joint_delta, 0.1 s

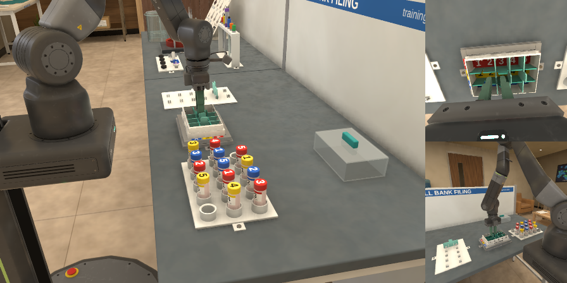R joints -34 45 107 0 28 34, 425 170 77, 0 0 -100, 1 -100 0, 18. Torso joints 525. Base. Camera 288 -889 502, 14 88 -46, 98 -18 -3

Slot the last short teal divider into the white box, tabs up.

R485468477501556462500 B500500500
